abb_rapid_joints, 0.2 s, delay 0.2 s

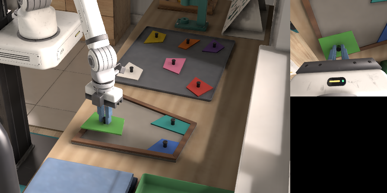R joints 42 42 105 1 33 -118, 454 -350 68, 0 1 -100, 97 -24 0, 15. Torso joints 542. Base. Camera 896 -1498 984, -22 80 -56, 96 27 1
MoveAbsJ [41.7,42.3,105.3,0.6,32.7,-118.4], vmax, fine, tool0;
g_MoveTo 14.6;
Set_torso [542.1];
Set_base [0.0,0.0,0.0];

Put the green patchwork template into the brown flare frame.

MoveAbsJ [42.4,45.5,103.6,0.0,30.8,-120.2], vmax, fine, tool0;
g_MoveTo 0.4;
